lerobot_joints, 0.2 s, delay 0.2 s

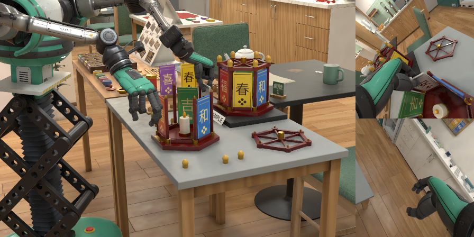R joints -21 107 14 105 65 -53 66, 512 -462 986, 2 -1 -100, 87 -50 2, 50, tips 15 14 124, 24 79 125, 6 80 125, -10 40 66, -22 39 59. L joints 106 4 -117 70 68 -77 107, 611 9 943, 5 2 -100, -83 -56 -6, 0, tips 15 -41 125, 16 -56 126, 7 -45 63, -10 -43 57, -22 -42 51. Torso joints 277. Base. Camera 830 -1666 1398, -18 93 -32, 98 18 -3
{"right_j1.pos": -21.1, "right_j2.pos": 106.8, "right_j3.pos": 14.0, "right_j4.pos": 105.3, "right_j5.pos": 65.4, "right_j6.pos": -52.6, "right_j7.pos": 66.3, "right_grip.pos": 52, "right_thumb_x.pos": 14.8, "right_thumb_y.pos": 14.2, "right_thumb_z.pos": 124.0, "right_index_x.pos": 23.8, "right_index_y.pos": 79.3, "right_index_z.pos": 125.2, "right_middle_x.pos": 5.8, "right_middle_y.pos": 79.6, "right_middle_z.pos": 125.3, "right_ring_x.pos": -9.9, "right_ring_y.pos": 40.4, "right_ring_z.pos": 65.8, "right_little_x.pos": -21.6, "right_little_y.pos": 38.8, "right_little_z.pos": 59.5, "left_j1.pos": 105.7, "left_j2.pos": 3.9, "left_j3.pos": -117.2, "left_j4.pos": 70.3, "left_j5.pos": 68.4, "left_j6.pos": -76.5, "left_j7.pos": 107.2, "left_grip.pos": 0, "left_thumb_x.pos": 14.7, "left_thumb_y.pos": -40.5, "left_thumb_z.pos": 124.9, "left_index_x.pos": 16.0, "left_index_y.pos": -55.8, "left_index_z.pos": 126.0, "left_middle_x.pos": 6.8, "left_middle_y.pos": -44.9, "left_middle_z.pos": 63.3, "left_ring_x.pos": -10.0, "left_ring_y.pos": -42.8, "left_ring_z.pos": 56.6, "left_little_x.pos": -21.7, "left_little_y.pos": -41.9, "left_little_z.pos": 51.2, "t1.pos": 276.9, "forward.pos": 0.0, "left.pos": 0.0, "turn_left.pos": 0.0}

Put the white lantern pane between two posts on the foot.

{"right_j1.pos": -21.1, "right_j2.pos": 106.9, "right_j3.pos": 14.1, "right_j4.pos": 105.3, "right_j5.pos": 65.4, "right_j6.pos": -52.6, "right_j7.pos": 66.3, "right_grip.pos": 53, "right_thumb_x.pos": 14.9, "right_thumb_y.pos": 13.2, "right_thumb_z.pos": 123.9, "right_index_x.pos": 23.7, "right_index_y.pos": 79.0, "right_index_z.pos": 125.0, "right_middle_x.pos": 5.7, "right_middle_y.pos": 80.4, "right_middle_z.pos": 125.1, "right_ring_x.pos": -9.9, "right_ring_y.pos": 40.3, "right_ring_z.pos": 65.7, "right_little_x.pos": -21.3, "right_little_y.pos": 38.7, "right_little_z.pos": 59.5, "left_j1.pos": 105.5, "left_j2.pos": 3.9, "left_j3.pos": -117.3, "left_j4.pos": 70.1, "left_j5.pos": 68.2, "left_j6.pos": -76.3, "left_j7.pos": 107.2, "left_grip.pos": 0, "left_thumb_x.pos": 15.9, "left_thumb_y.pos": -50.0, "left_thumb_z.pos": 122.0, "left_index_x.pos": 18.0, "left_index_y.pos": -46.1, "left_index_z.pos": 122.9, "left_middle_x.pos": 6.8, "left_middle_y.pos": -44.9, "left_middle_z.pos": 63.1, "left_ring_x.pos": -10.3, "left_ring_y.pos": -42.2, "left_ring_z.pos": 56.8, "left_little_x.pos": -21.1, "left_little_y.pos": -41.5, "left_little_z.pos": 51.5, "t1.pos": 276.9, "forward.pos": -0.1, "left.pos": 0.0, "turn_left.pos": 0.0}
